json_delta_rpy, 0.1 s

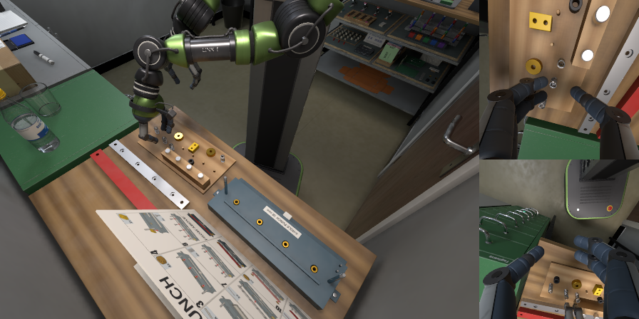R 147 -295 103, 0 0 -100, -5 100 0, 42, tips 0 -30 146, 12 29 147, -12 29 146. L 363 -276 70, -5 0 -100, 98 -20 -5, 32, tips 0 25 146, 12 -24 147, -12 -24 147. Base. Camera 733 97 604, -55 -17 -82, -33 95 2

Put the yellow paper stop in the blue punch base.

{"left": {"position": {"x": 3.0, "y": 1.8, "z": 3.4}, "rotation": {"roll": 0.2, "pitch": 0.3, "yaw": 6.9}}}
